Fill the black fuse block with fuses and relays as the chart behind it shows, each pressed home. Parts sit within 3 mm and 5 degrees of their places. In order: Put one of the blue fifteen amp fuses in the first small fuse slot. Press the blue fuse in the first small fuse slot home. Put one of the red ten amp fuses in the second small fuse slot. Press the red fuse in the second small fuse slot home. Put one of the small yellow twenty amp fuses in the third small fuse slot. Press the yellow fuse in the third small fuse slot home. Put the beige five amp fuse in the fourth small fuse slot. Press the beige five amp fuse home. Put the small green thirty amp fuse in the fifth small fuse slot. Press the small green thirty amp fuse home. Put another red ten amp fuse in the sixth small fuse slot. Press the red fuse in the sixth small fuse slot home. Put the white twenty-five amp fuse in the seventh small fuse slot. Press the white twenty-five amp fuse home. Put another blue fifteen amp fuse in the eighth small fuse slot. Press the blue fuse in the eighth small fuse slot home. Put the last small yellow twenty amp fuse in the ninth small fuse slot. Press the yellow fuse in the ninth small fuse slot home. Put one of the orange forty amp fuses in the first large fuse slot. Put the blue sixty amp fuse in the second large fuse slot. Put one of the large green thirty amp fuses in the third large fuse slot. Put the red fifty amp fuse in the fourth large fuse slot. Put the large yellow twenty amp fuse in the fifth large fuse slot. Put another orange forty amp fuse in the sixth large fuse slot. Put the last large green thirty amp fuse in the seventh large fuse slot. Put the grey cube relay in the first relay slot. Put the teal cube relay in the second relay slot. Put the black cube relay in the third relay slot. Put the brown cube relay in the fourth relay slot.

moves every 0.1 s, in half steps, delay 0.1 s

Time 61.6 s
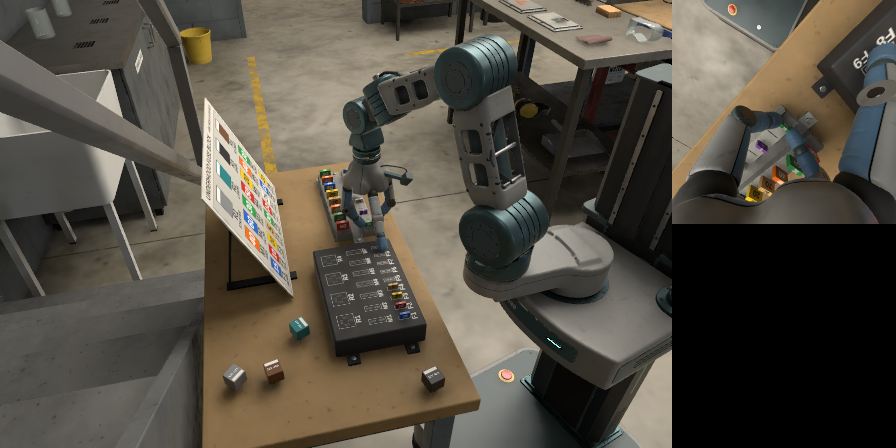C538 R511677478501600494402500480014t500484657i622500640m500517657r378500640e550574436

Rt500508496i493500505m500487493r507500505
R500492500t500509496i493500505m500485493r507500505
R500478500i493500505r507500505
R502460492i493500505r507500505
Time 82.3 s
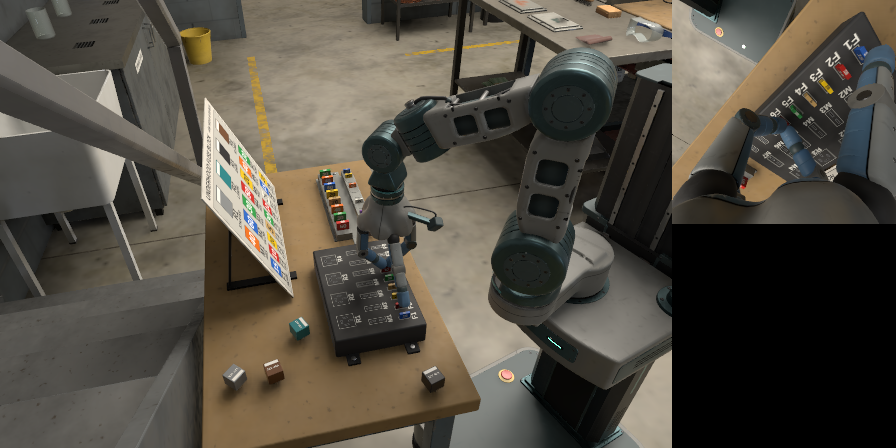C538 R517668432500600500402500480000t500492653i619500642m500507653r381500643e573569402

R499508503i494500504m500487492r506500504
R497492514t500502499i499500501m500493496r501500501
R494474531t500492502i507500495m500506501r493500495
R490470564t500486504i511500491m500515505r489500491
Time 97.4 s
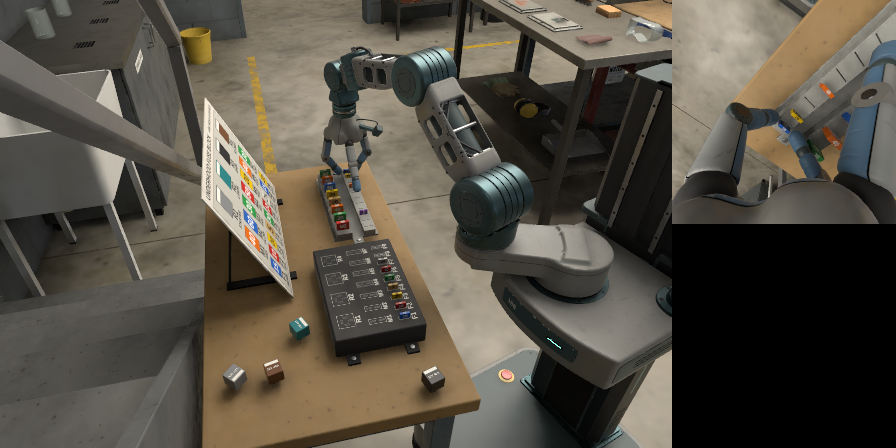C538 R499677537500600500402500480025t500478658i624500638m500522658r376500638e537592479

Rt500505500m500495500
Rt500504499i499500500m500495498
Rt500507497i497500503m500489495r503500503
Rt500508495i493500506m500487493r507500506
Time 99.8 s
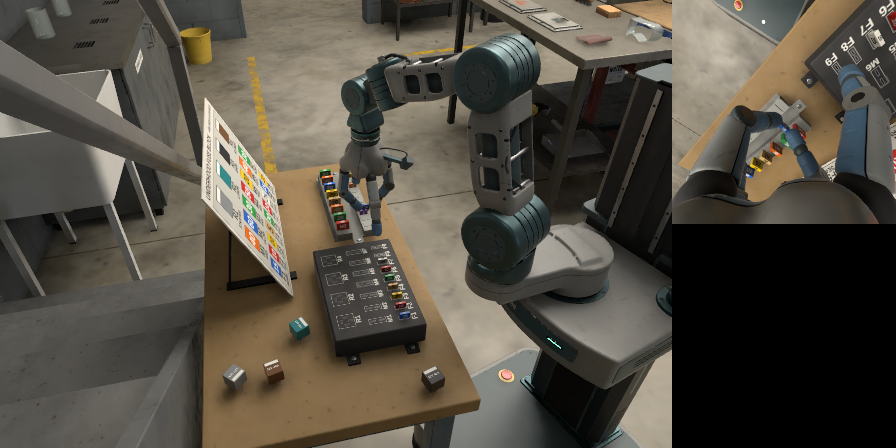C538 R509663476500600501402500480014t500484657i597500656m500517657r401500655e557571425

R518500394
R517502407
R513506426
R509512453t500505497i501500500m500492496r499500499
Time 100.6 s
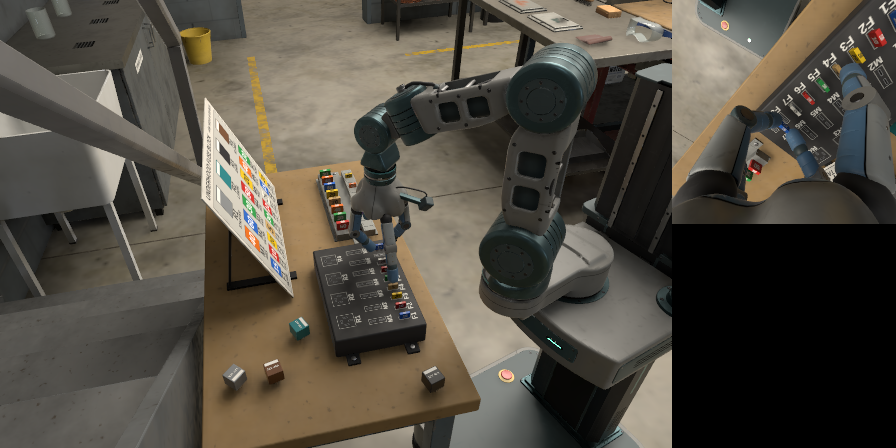C538 R515665444500600500402500480014t500483657i599500655m500517657r401500655e569569408

Ri501500499
hold
Rt500511495i503500499m500484492r498500499
Rt500518489m500473483
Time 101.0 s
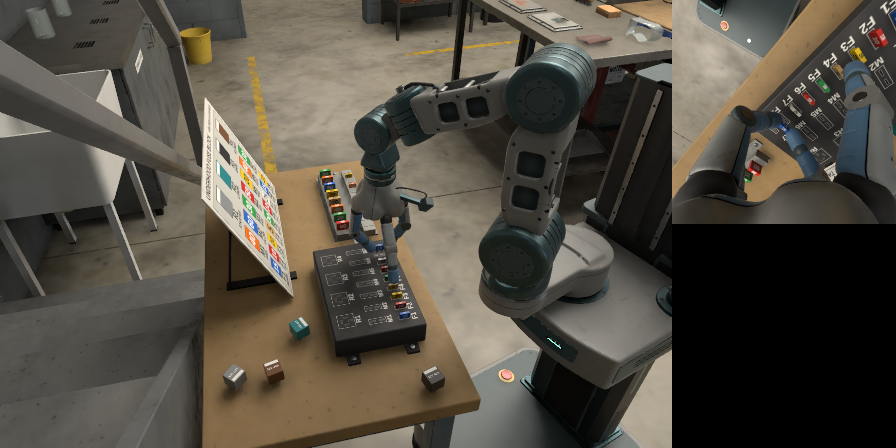C538 R515666444500600500402500480014t500483657i602500653m500517657r397500653e568569408

Rt500523485i499500500m500465475r501500500
Rt500522486r503500502
Ri497500501r505500502
Ri495500502r504500502
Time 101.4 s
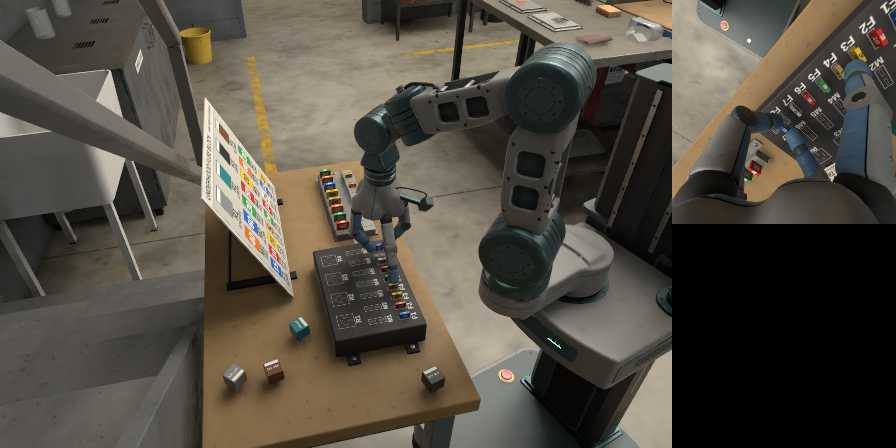C538 R515666444500600500402500480012t500485656i603500653m500517657r397500653e568569408

hold
hold
Rt500519489i514500492r488500493
Ri514500492r486500492
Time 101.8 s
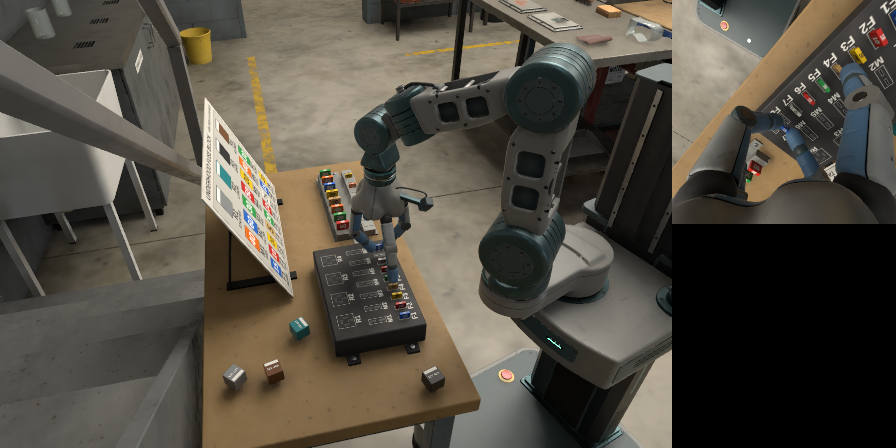C538 R515666444500600500402500480012t500485656i599500655m500517657r401500655e568569408

Ri514500492r486500491
Rt500520489i513500490r487500491
Ri513500490m500465475r489500491
Ri511500491r490500491
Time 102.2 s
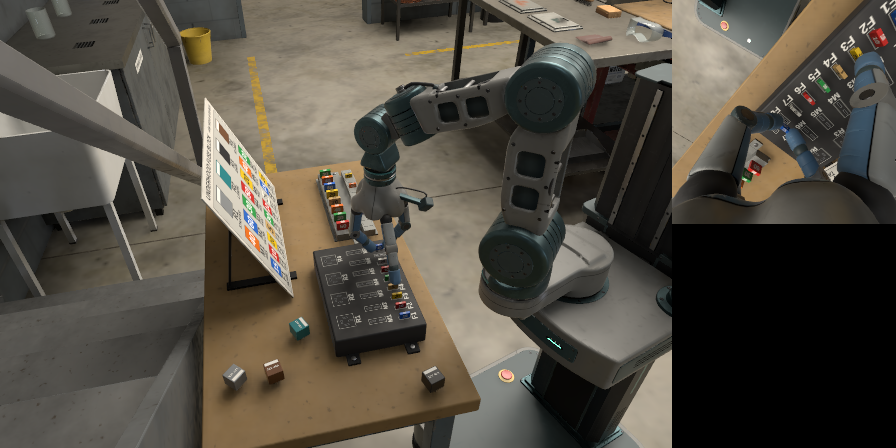C538 R515666444500600500402500480012t500485656i614500646m500516657r386500646e568569408

Ri507500493r492500493
Ri504500496r494500495
hold
hold
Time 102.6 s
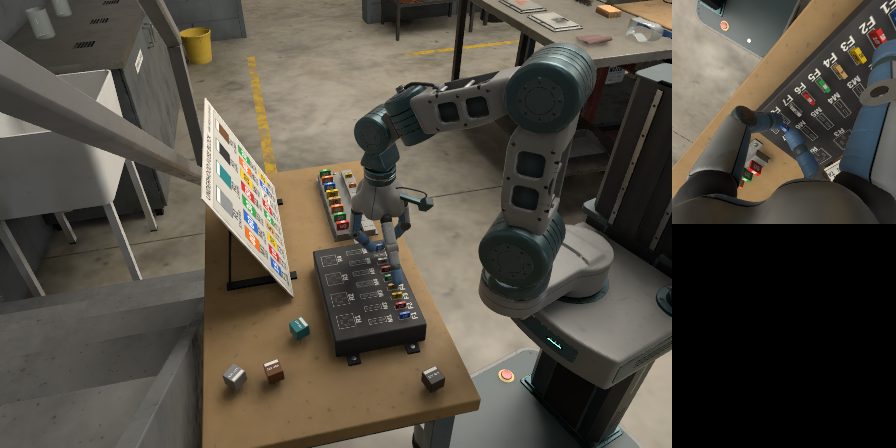C538 R515666444500600500402500480012t500485657i625500637m500516657r375500637e568569408

R501508502
R501514502
R500514500
R500510500
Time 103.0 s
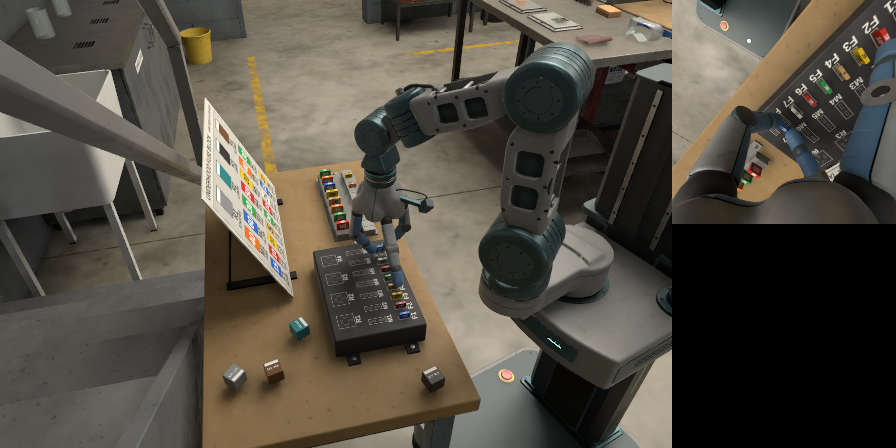C538 R515667444500600500402500480012t500485657i626500636m500516657r373500636e568569408

R500508500
R500510500
R499512498
R501514497
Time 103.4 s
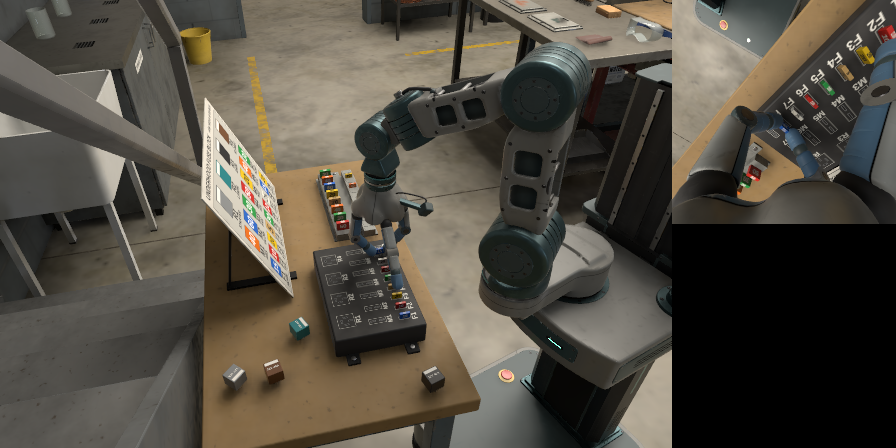C538 R515669444500600500402500480012t500485657i626500636m500516657r373500636e567569409

R501516497
R502516499
hold
Rt500515493r498500497
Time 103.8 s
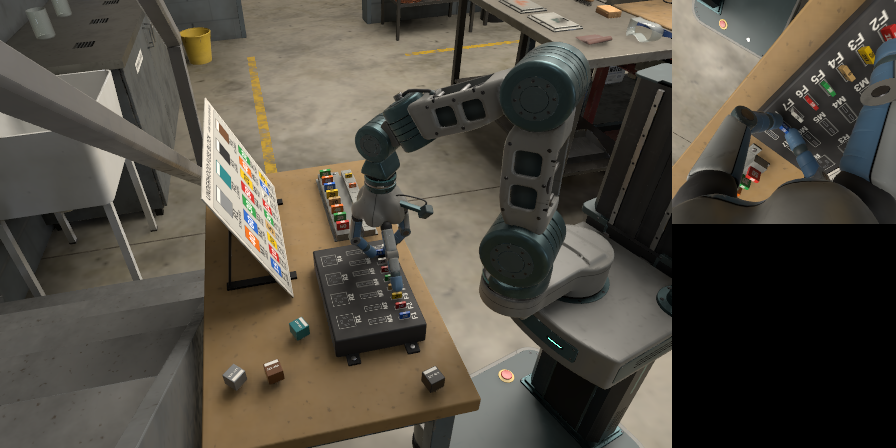C538 R515670444500600500402500480012t500485657i626500636m500516657r373500636e567569409

Rm500472482
Rr499500499
Rt500511494m500478487r500500501
R502508499t500504498m500492496r499500499
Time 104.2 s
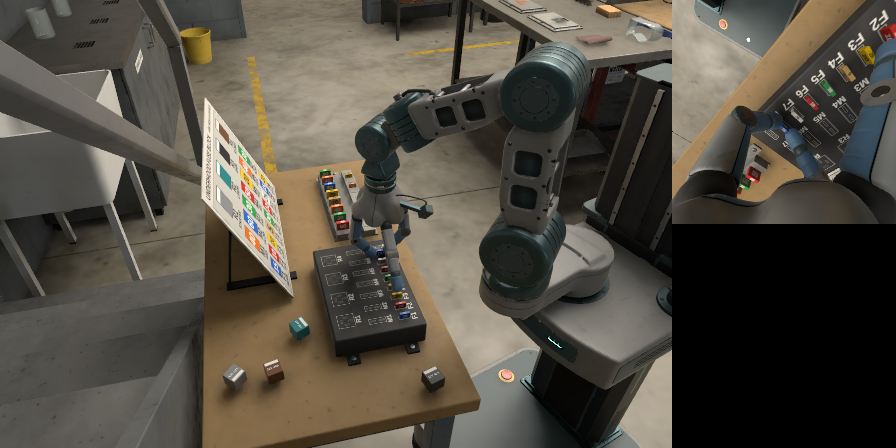C538 R515670444500600500402500480012t500485657i626500636m500516657r374500636e567569409

R502504499t500499500m500501500
R502502499t500497500m500503500
Rt500497500m500503500
R500500500
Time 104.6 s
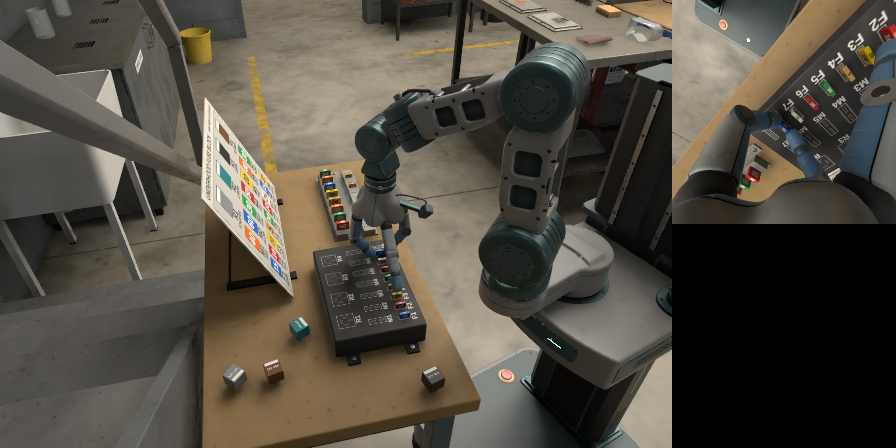C538 R515670444500600500402500480015t500483657i626500636m500517657r373500635e567569409

R500498500t500498500m500502500
R500488500
R500480500t500499500i499500501m500501500r501500501
R498484501t500499501i499500502m500501501r502500502
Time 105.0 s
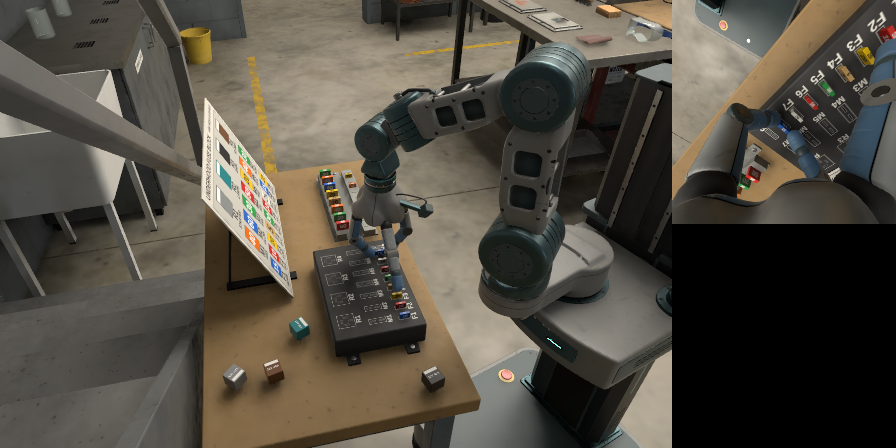C538 R515669444500600500402500480020t500480657i626500636m500520657r373500635e567569409

Rt500498501m500502501r503500502
Ri499500502r502500502
R500500500
Rt500505500i499500501m500495500
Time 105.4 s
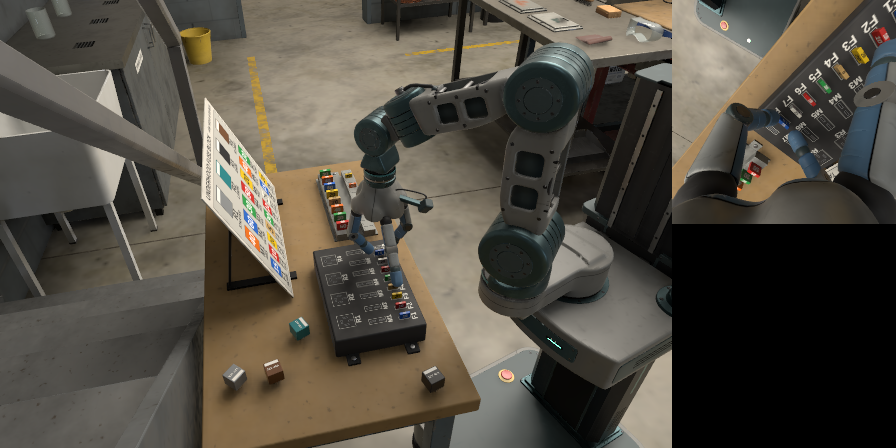C538 R515667444500600500402500480024t500478657i625500637m500521657r375500637e568569408

R500494500m500495500r501500501
R498490501t500505500m500495500
R498492501t500505500m500495500
Rt500503499m500495498
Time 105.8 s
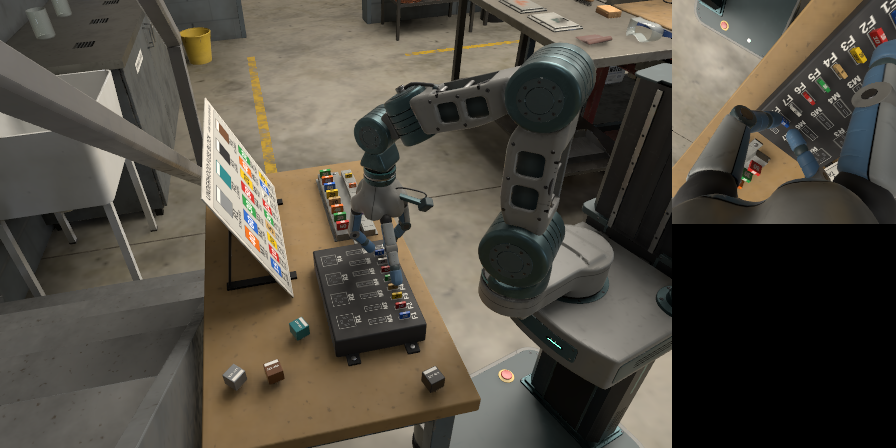C538 R514666444500600500402500480015t500483658i624500638m500517657r376500638e568569408

Rt500510495i497500503m500485492r504500504
R500504500t500503499i499500500m500495498r501500500
R500510500t500508496i497500502m500489494r504500503
R502516499t500510494i495500505m500486491r505500504
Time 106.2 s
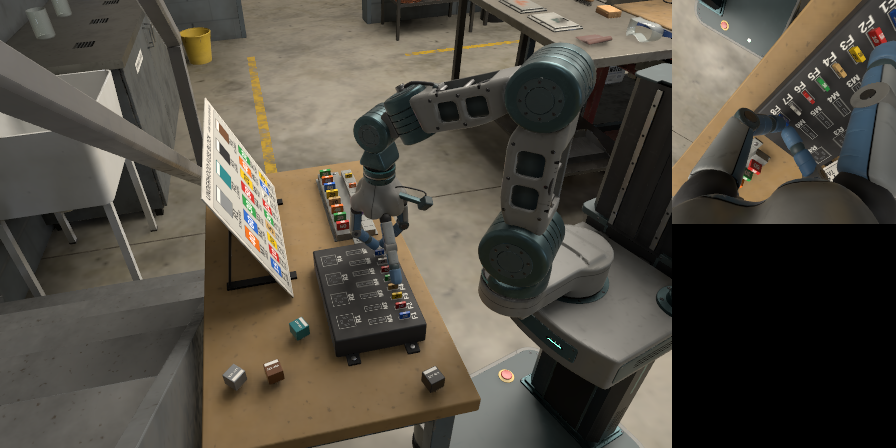C538 R514665444500600500402500480000t500490655i623500639m500507653r378500640e568569408

R500516500t500496502i501500499m500506503r498500498
R500516500t500497502i499500500m500504502r499500499
Rt500501500i499500501m500498500r502500502
Rt500505498i494500505m500490495r507500505
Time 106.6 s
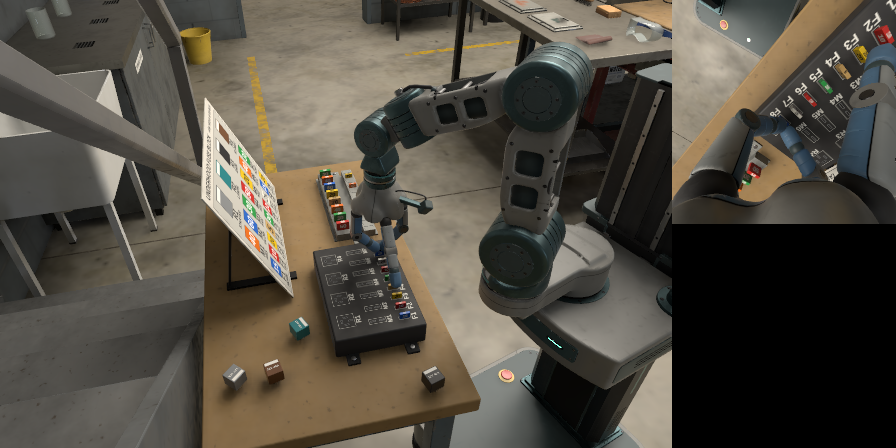C538 R514668444500600500402500480000t500492654i621500641m500508653r379500640e567569409

Rt500507497i493500505m500487493r507500505
Ri493500505r507500505
R498510501t500506497i495500504m500489494r506500504
R497494509t500501499i501500500m500495497r501500501
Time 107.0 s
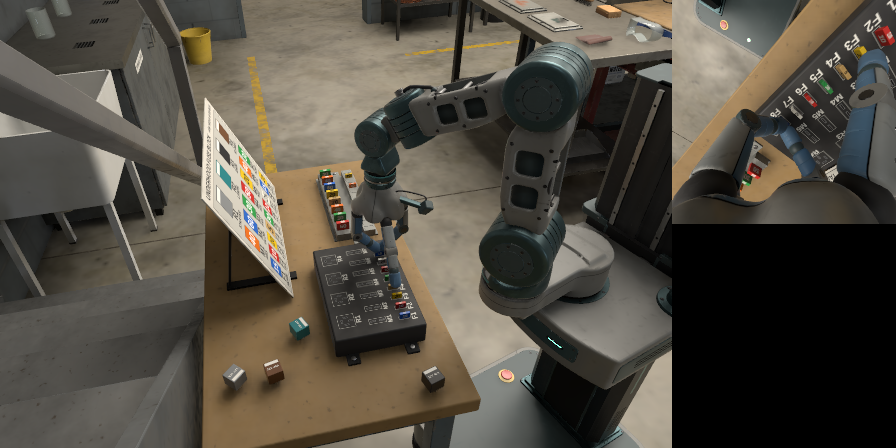C538 R515668444500600500402500480000t500493654i614500646m500507653r386500646e567569408

R493476526t500492502i507500495m500507501r493500495
R489470558t500486503i509500493m500515504r488500491
R486478587t500487503i509500492m500515504r489500491
R481490604
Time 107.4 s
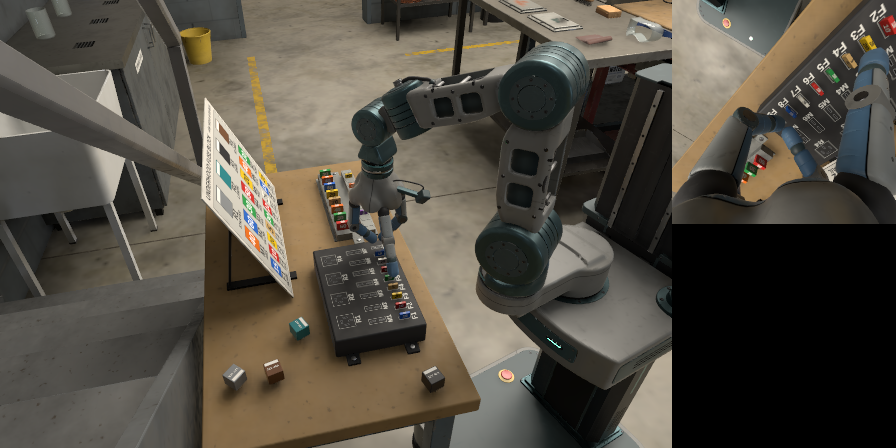C538 R513664450500600500402500480006t500486655i618500643m500512654r382500644e566569411

R480498607
R482500606
R482500606
R482500606
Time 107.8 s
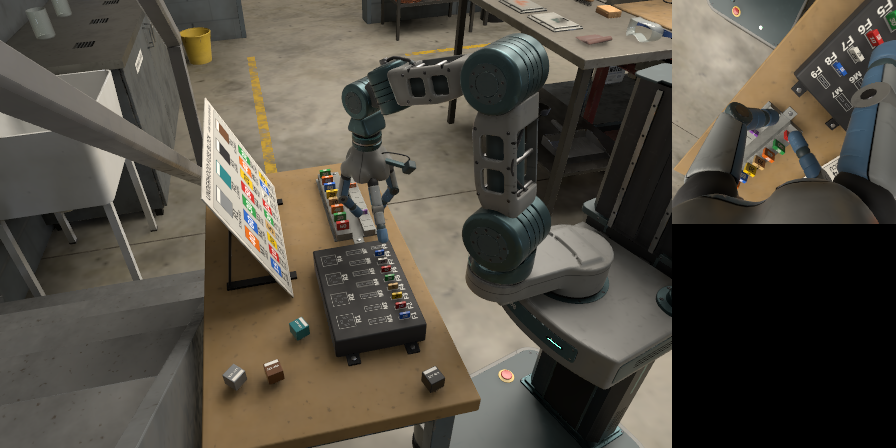C538 R510662470501600499402500480025t500478657i624500638m500522657r376500638e556571426

R482500606e463522573
R482500606
R481502604
R482502606
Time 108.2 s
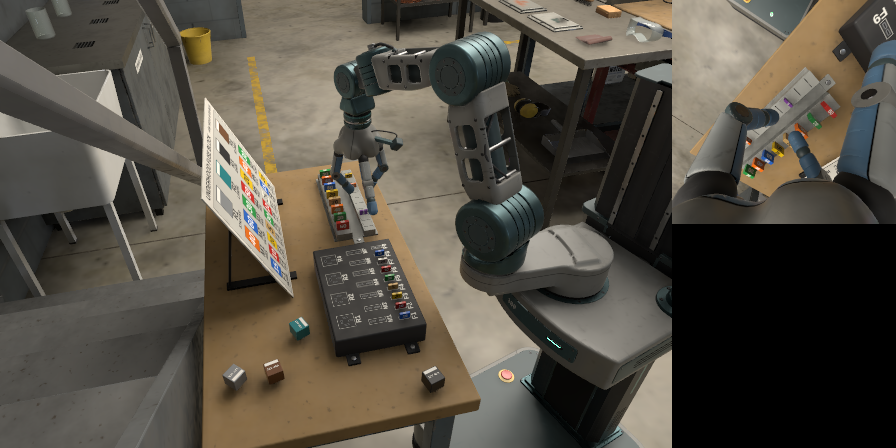C538 R506662493501600499402501480025t500478657i624500638m500522657r376500638e548575443

R482502606
R483506603
R482516599
R486532577
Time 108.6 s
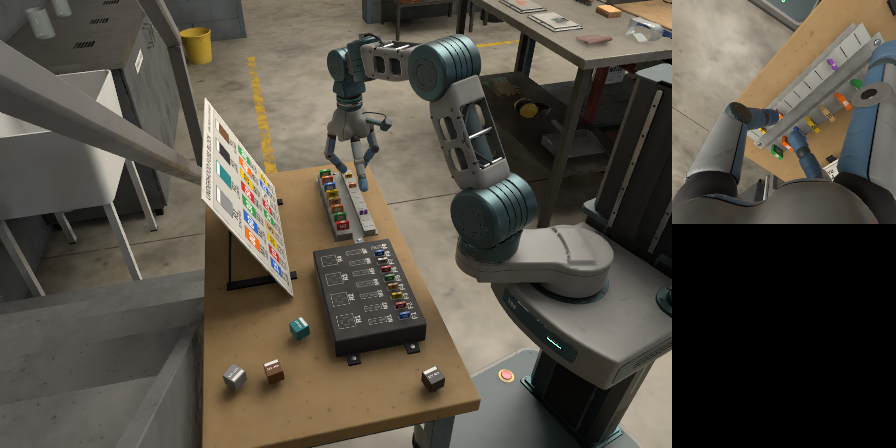C538 R502663519501600499402501480025t500478657i624500638m500522657r376500638e542582462

R490546550
R496546522
R497538507
R502530499
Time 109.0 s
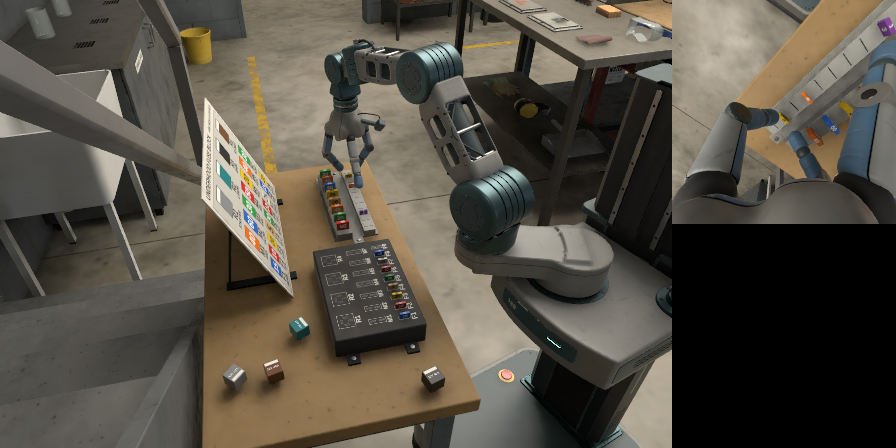C538 R500670531501600499402501480025t500478657i624500638m500522657r376500638e539589473

R501524497
R499516498
hold
hold
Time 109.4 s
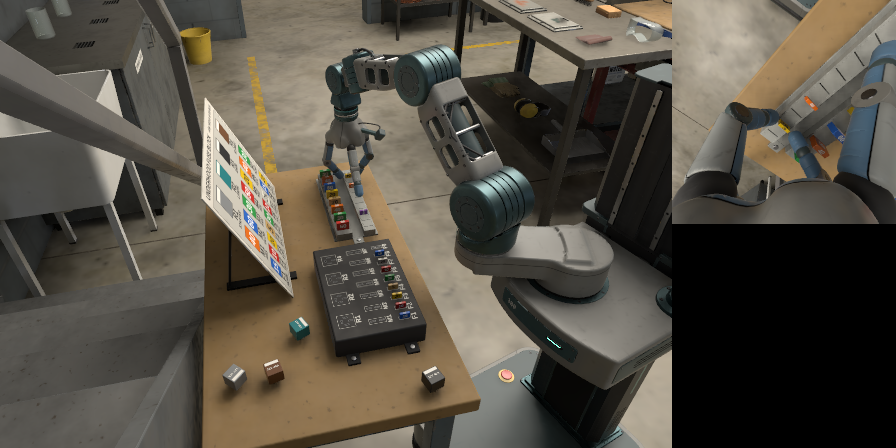C538 R500677531500600500402500480025t500478657i624500638m500522657r376500638e538590474

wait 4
Rt500505500m500495500
hold
Rt500505500
Rt500502499m500497499
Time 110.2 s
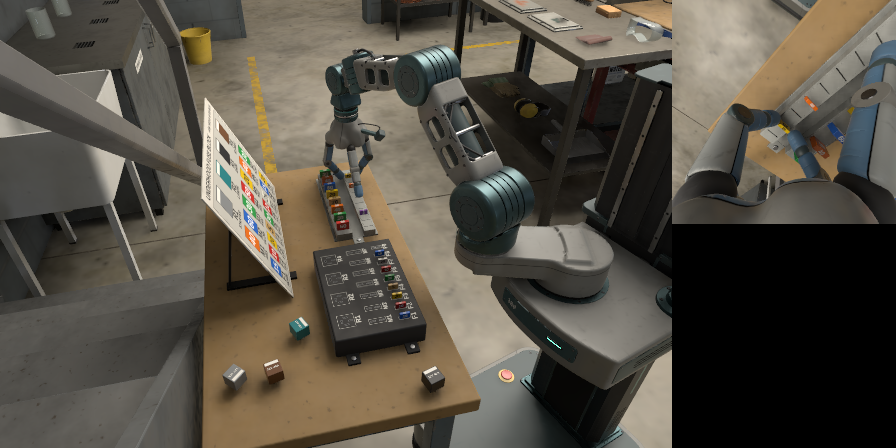C538 R500677531500600500402500480021t500480657i624500638m500520657r376500638e538590474

Rt500505497i498500502m500491496r502500502
Rt500508496i494500505m500486493r506500505
Rt500509496i493500506m500485493r507500506
Ri493500506m500486493r507500506
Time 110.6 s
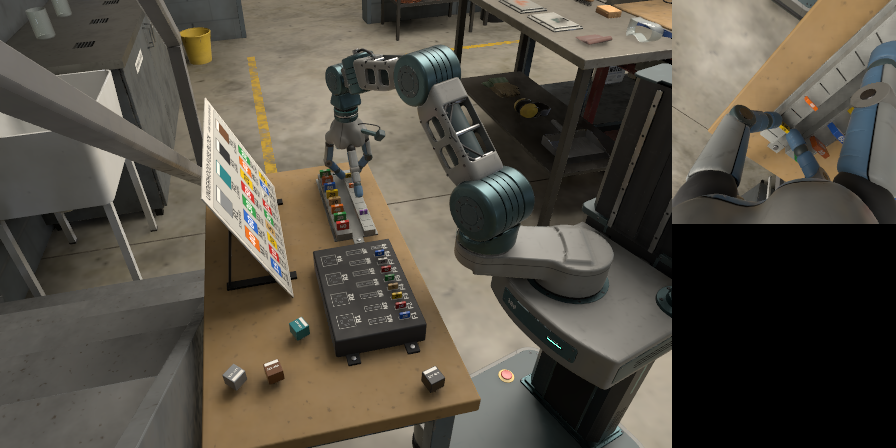C538 R500677531500600500402500480015t500483657i623500639m500517657r377500639e538590474

Ri493500505r507500505
Ri493500505r507500505
Ri493500505r507500505
R500490500i493500505r507500505
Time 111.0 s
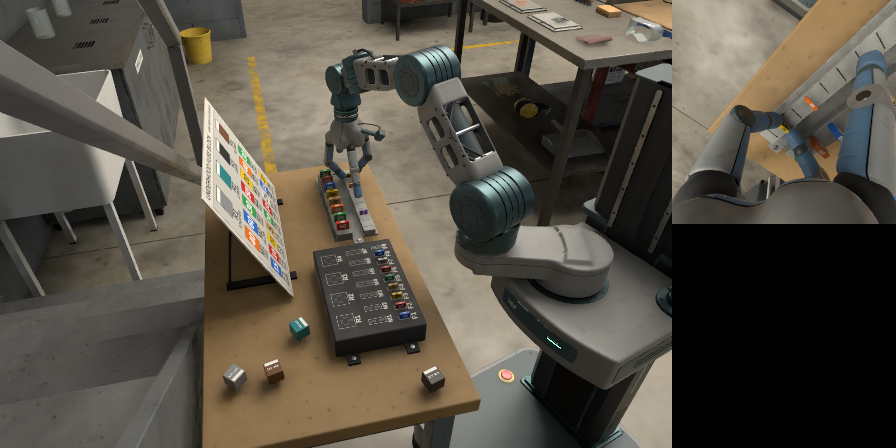C538 R500677531500600500402500480014t500483657i613500647m500516657r387500647e538590474

R500474500i493500505r507500505
R503454491
R505436472
R508440444i501500499r500500499
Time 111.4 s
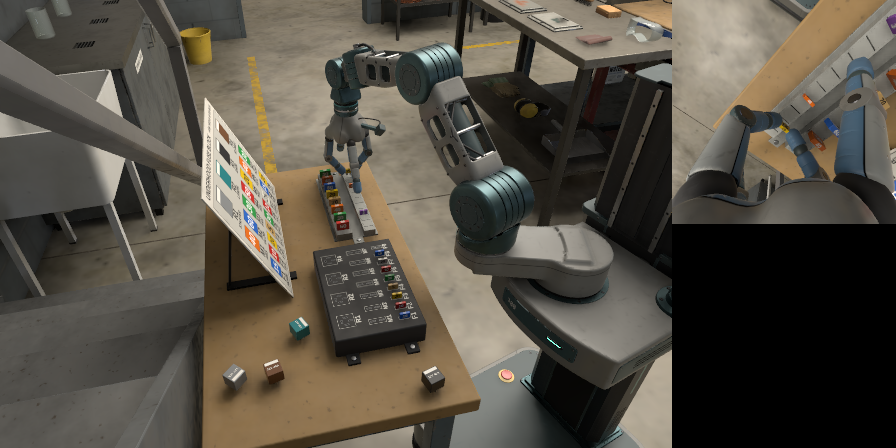C538 R500671530500600500402500480014t500484657i606500652m500516657r394500652e539588472

R514464416
R518484398
R520494393i498500501r505500503
R518498391i496500502r508500504
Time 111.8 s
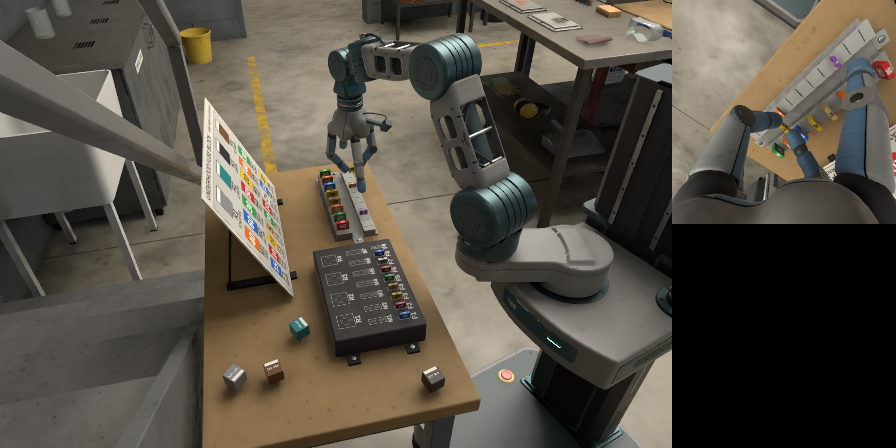C538 R502663517500600500402500480014t500484657i606500652m500516657r395500652e544579457

R518500391
R518500391i496500502r504500502
R518500391i496500502r502500501
R518500391
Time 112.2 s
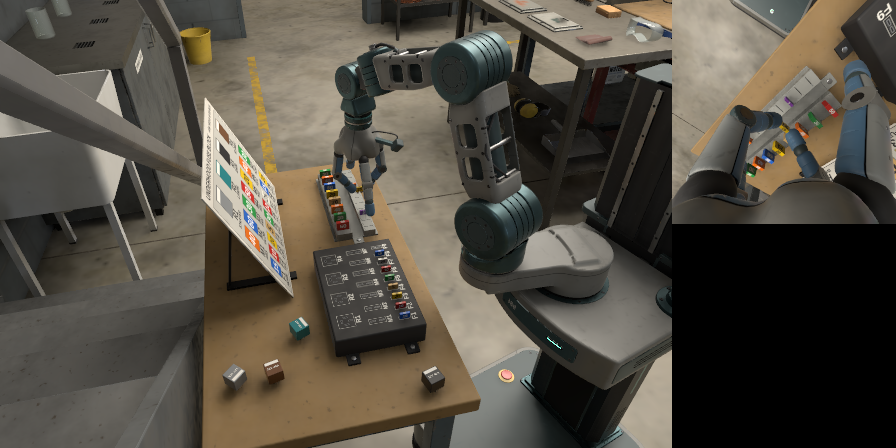C538 R507663491499600501402500480014t500484657i603500654m500516657r402500655e551573438

R520500393
R520500393i497500501
R518500394
R517502407
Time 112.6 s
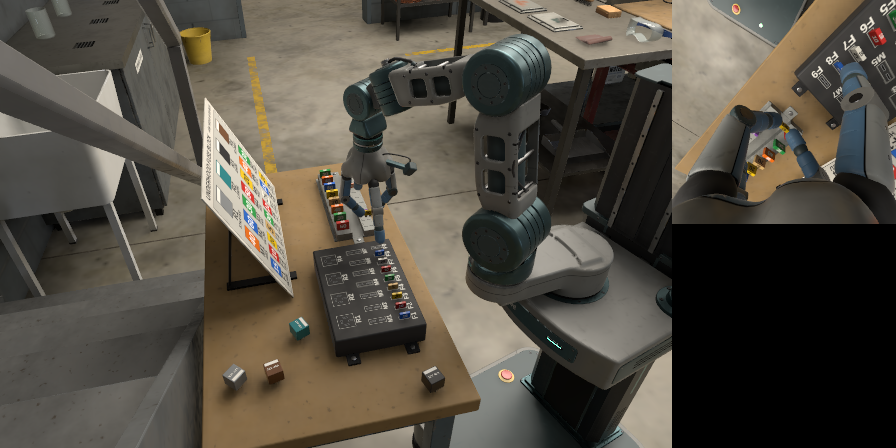C538 R510663470500600501402500480014t500484657i600500655m500516657r402500656e559570421

R513508426
R508512454
R503514479
R501510494
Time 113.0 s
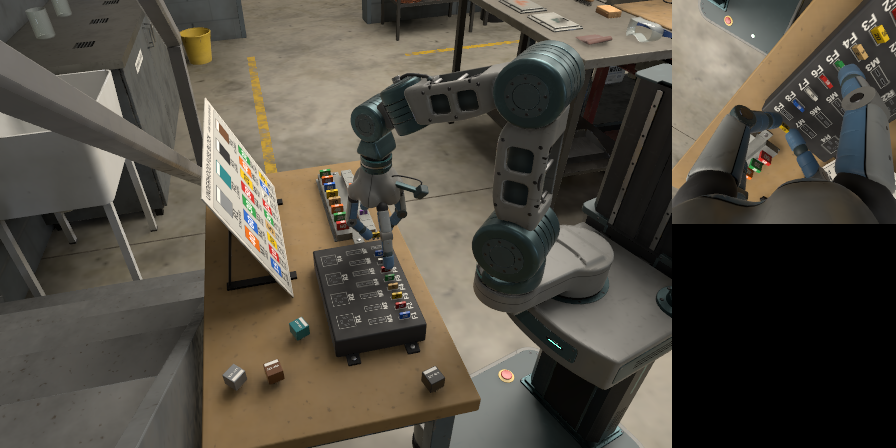C538 R513664451500600501402500480014t500484657i597500656m500516657r402500656e566569411

hold
hold
hold
Rt500514492i502500499m500478486r498500499
Rt500521487m500468477
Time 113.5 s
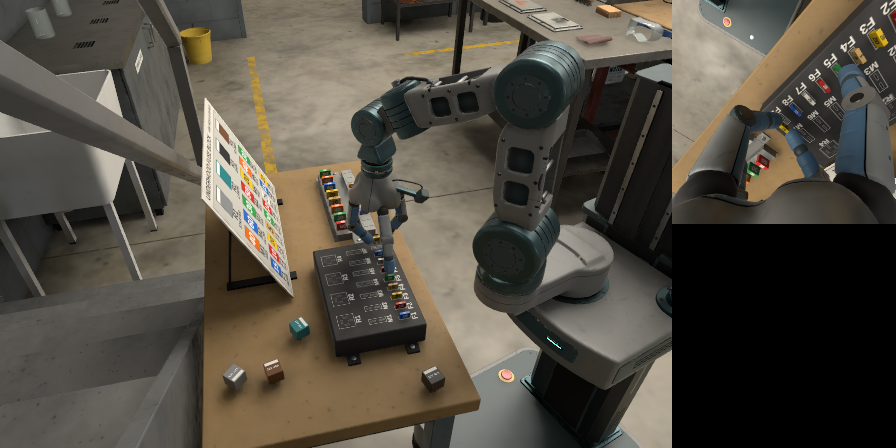C538 R514666450500600500402500480014t500484657i597500656m500516657r402500656e566569411

Rt500522487i501500500m500467477r499500499
Rt500521487r501500500
Ri499500501
hold
hold
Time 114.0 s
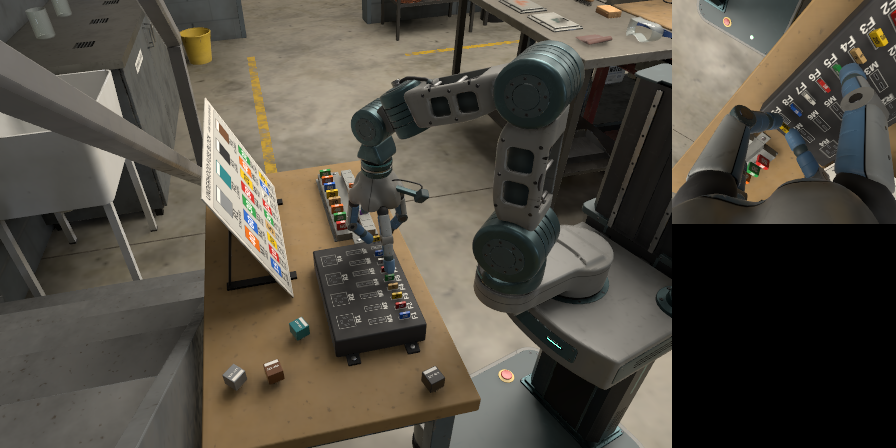C538 R514666450500600500402500480012t500485656i599500655m500516656r402500655e566569411

Rt500519490i510500494m500467477r486500492
Ri514500492
Ri514500492r486500492
Rt500520489i513500491r487500491
Rr487500490
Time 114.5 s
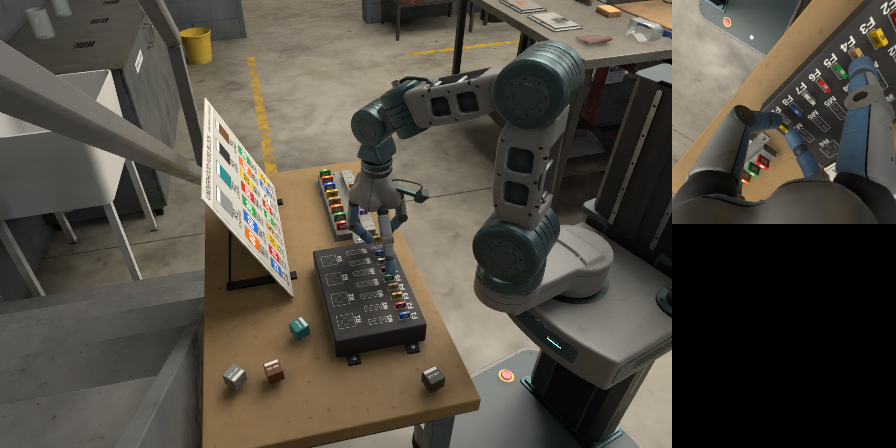C538 R514666450500600500402500480012t500484657i610500649m500515656r390500648e566569411

Rt500521488m500469478r489500491
Ri507500494r491500492
Ri508500493
hold
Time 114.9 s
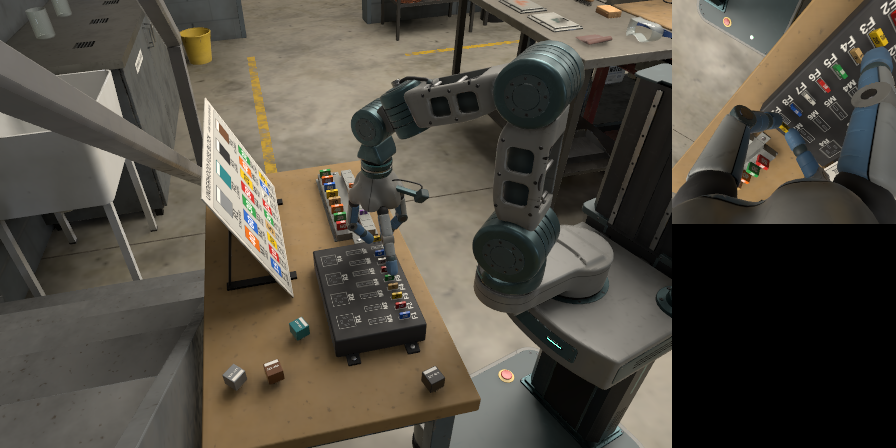C538 R514666450500600500402500480012t500484657i618500643m500515656r377500638e566569411

hold
R498510501
R498516501
R500516500
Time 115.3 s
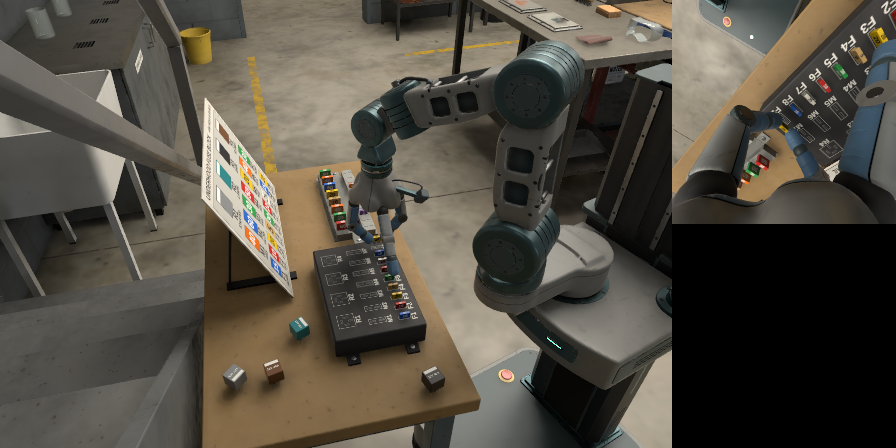C538 R513666450500600500402500480012t500484657i625500637m500515656r374500636e565569412

R499512498
R501508497
R500510500
R500512500
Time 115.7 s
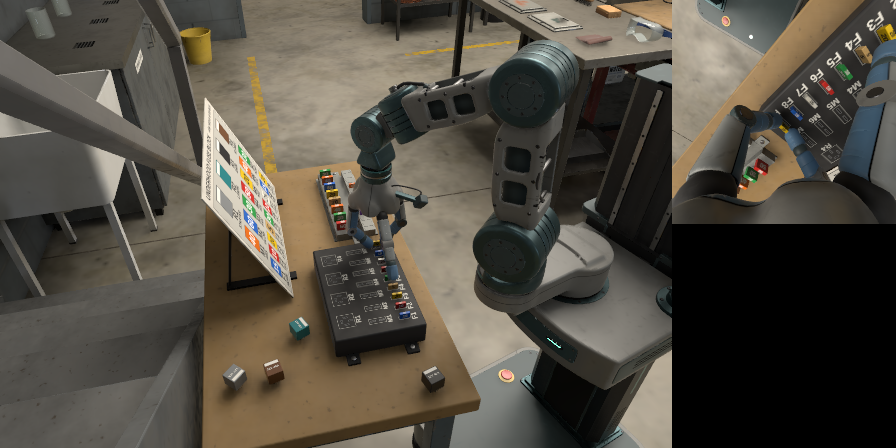C538 R513669450500600500402500480012t500484656i625500637m500515656r374500636e564570412

R502514499
R501516497
R501516497
hold
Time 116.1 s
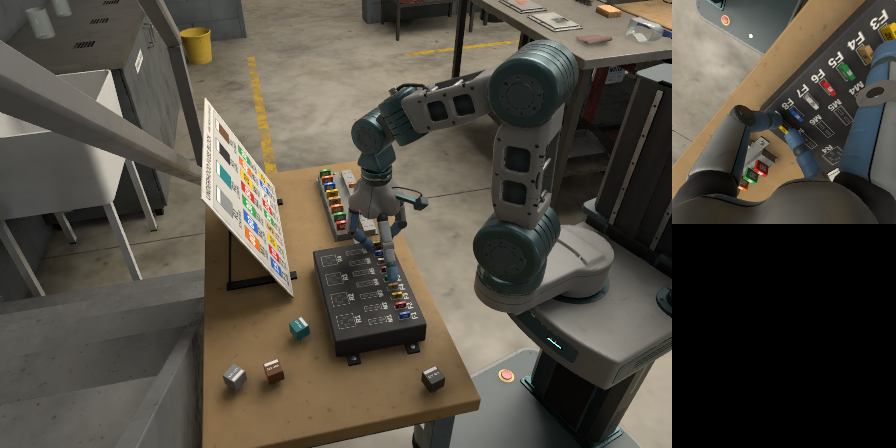C538 R513670450500600500402500480012t500484656i625500637m500515656r374500636e564570413

Rt500517491i501500498
hold
Ri501500499
Rt500513494m500476485
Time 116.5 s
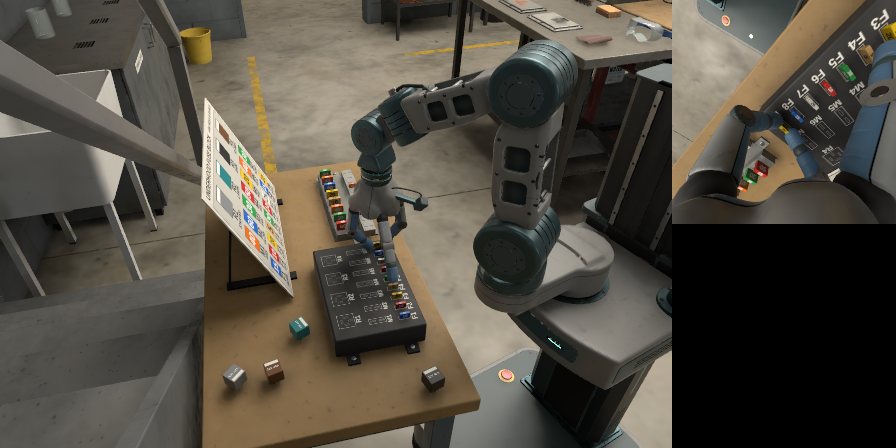C538 R513670450500600500402500480012t500484656i624500638m500515656r374500636e564570413

R501508497t500505498i502500499m500491496
R501504497t500499500m500501500
R501502497t500497500m500503500
Ri500500499
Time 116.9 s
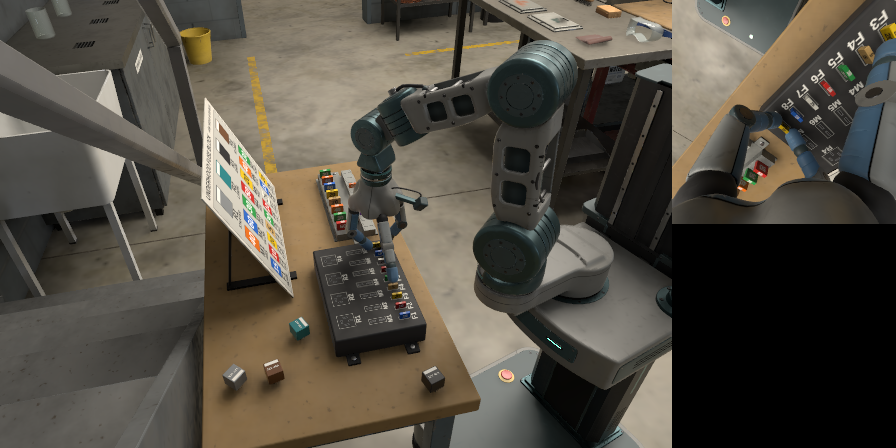C538 R513670450500600500402500480015t500483657i626500636m500517656r374500636e564570413

R500500500i499500500
R500498500
R500488500
R500478500
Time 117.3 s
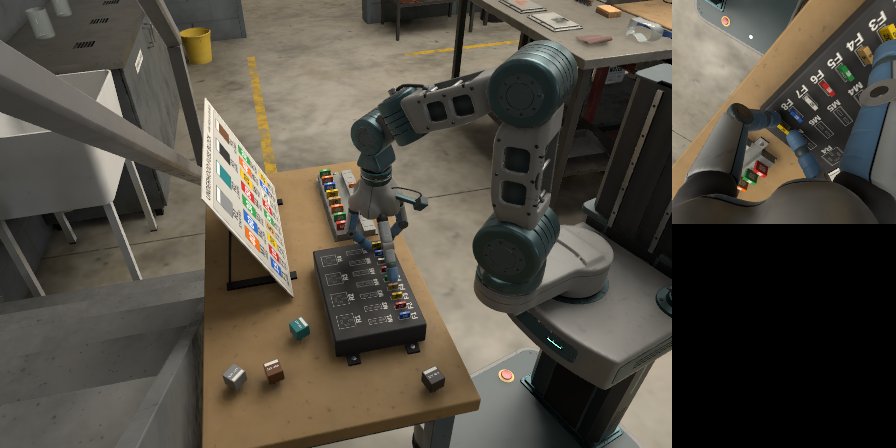C538 R513669450500600500402500480018t500481656i625500637m500519656r374500636e564570413

R500484500
Rt500499501i502500499m500501501r501500501
R498500501t500498501i501500500m500502501r501500502
Rt500498501m500503501
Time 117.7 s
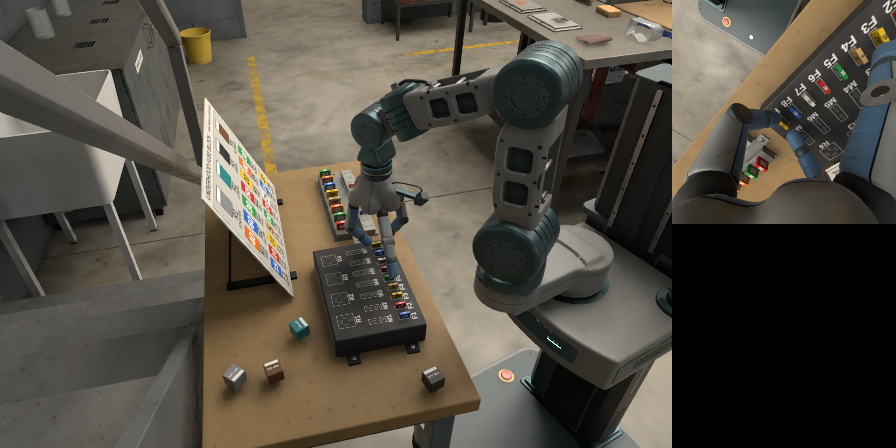C538 R513667450500600500402500480020t500480657i625500637m500519656r374500636e565569412

R500498500t500504501m500497501r502500502
R500494500t500504500
R498490501t500505500r501500501
Rt500505500m500495500
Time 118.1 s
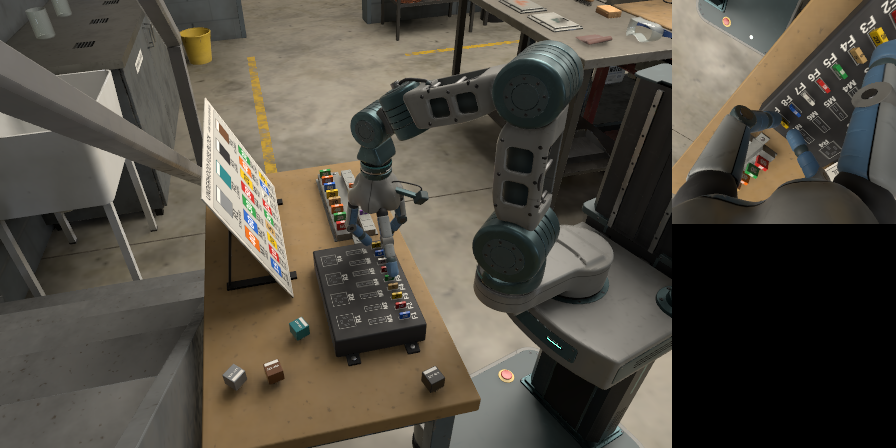C538 R513666450500600500402500480017t500482658i624500638m500518658r376500638e566569412

R501498502t500506498i499500501m500491496r501500501
Rt500502500i500500499m500497500r500500499
R500504500t500506497i499500501m500490495r502500502
R500510500t500499500i501500499m500502501r499500499
